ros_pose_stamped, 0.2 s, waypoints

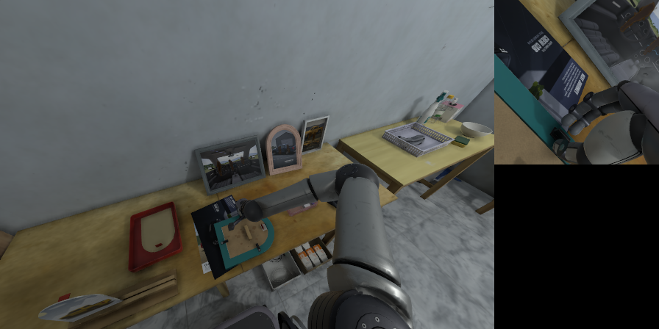R 477 -146 32, 0 0 -100, 100 0 0, 14, tips 12 26 104, 20 52 105, 6 53 105, -8 34 55. Base. Head -22 44. Camera 127 -32 688, 67 -27 -69, -37 -93 0
pose: {position: {x: 0.4770, y: -0.1459, z: 0.0321}, orientation: {x: -0.706, y: -0.708, z: 0.001, w: 0.001}}
gripper: {position: 0.0138}
thumb: {thumb_x: 0.0121, thumb_y: 0.0262, thumb_z: 0.1042}
index: {index_x: 0.0196, index_y: 0.0522, index_z: 0.1048}
middle: {middle_x: 0.0057, middle_y: 0.0530, middle_z: 0.1055}
ring: {ring_x: -0.0082, ring_y: 0.0337, ring_z: 0.0551}
base: {forward: 0.0000, left: 0.0000, turn_left: 0.000}
head: {pan: -0.380, tilt: 0.765}

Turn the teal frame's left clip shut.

pose: {position: {x: 0.4770, y: -0.1459, z: 0.0320}, orientation: {x: -0.706, y: -0.708, z: 0.001, w: 0.001}}
gripper: {position: 0.0081}
thumb: {thumb_x: 0.0121, thumb_y: 0.0302, thumb_z: 0.1052}
index: {index_x: 0.0196, index_y: 0.0492, index_z: 0.1058}
middle: {middle_x: 0.0057, middle_y: 0.0470, middle_z: 0.1055}
ring: {ring_x: -0.0082, ring_y: 0.0337, ring_z: 0.0550}
head: {pan: -0.377, tilt: 0.765}
